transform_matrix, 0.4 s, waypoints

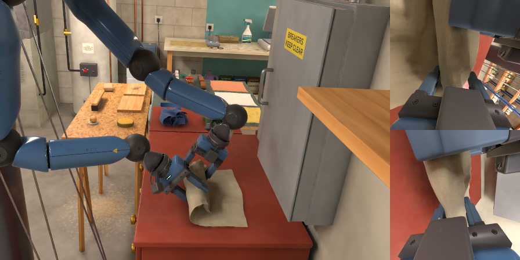R 501 -134 962, 78 0 -63, 63 1 78, 45. L 494 -26 965, -49 0 -87, -87 0 49, 69. Base. Camera 417 -979 1530, 7 91 -40, 100 -5 6
right matrix: -0.003 0.630 0.777 0.501 1.000 0.008 -0.002 -0.134 -0.007 0.777 -0.630 0.962; gripper: 0.045
left matrix: 0.001 -0.870 -0.493 0.494 -1.000 0.001 -0.003 -0.026 0.003 0.493 -0.870 0.965; gripper: 0.069
base: 0.000 0.000 0.000

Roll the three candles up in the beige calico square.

right matrix: -0.004 0.775 0.632 0.501 1.000 0.007 -0.002 -0.134 -0.006 0.632 -0.775 0.956; gripper: 0.037
left matrix: 0.001 -0.931 -0.366 0.494 -1.000 0.001 -0.004 -0.026 0.004 0.366 -0.931 0.965; gripper: 0.073
